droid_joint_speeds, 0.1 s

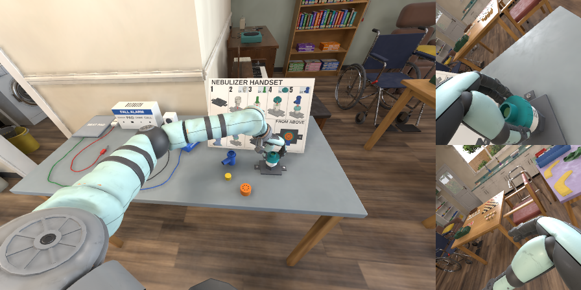R joints -49 91 90 144 -148 93 -42, 385 -387 410, 93 27 -23, 21 -94 -28, 81, tips 13 -10 103, 18 89 104, 3 90 105. L joints 68 46 -57 85 89 -64 21, 590 102 70, 0 1 -100, -69 72 0, 43, tips 13 -10 105, 18 -65 105, 3 -65 105. Torso joints 243. Base. Head 30 36. Camera 134 43 534, 61 40 -68, 50 -86 -6

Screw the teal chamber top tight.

[0.00, 0.00, 0.00, 0.00, 0.00, 0.01, 0.00, 0.00, 0.000, 0.000, 0.000, 0.000, 0.000, 0.000, 0.000, 0.000, 0.000, 0.06, -0.34, 0.31, -0.93, 1.50, -0.81, -2.38, 0.65, 0.000, 0.000, 0.000, 0.000, 0.000, 0.000, 0.000, 0.000, 0.000, 0.000, 0.000, 0.000, 0.00, 0.00, 0.00]
